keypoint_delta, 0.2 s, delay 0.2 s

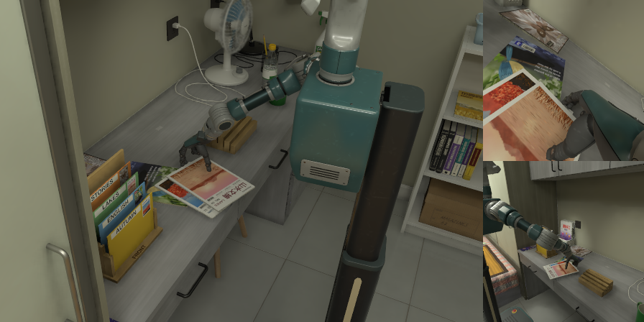R -101 1028 1398, 9 99 -12, -88 13 46, 88, tips 15 -5 124, 24 99 125, 6 98 125, -10 40 66, -22 39 60. Base. Camera 1808, 3 58 81, 100 -6 0

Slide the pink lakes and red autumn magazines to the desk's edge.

R519501489498499501506499497t500499500i499499500m500500501r500500499l500500500 B500500500
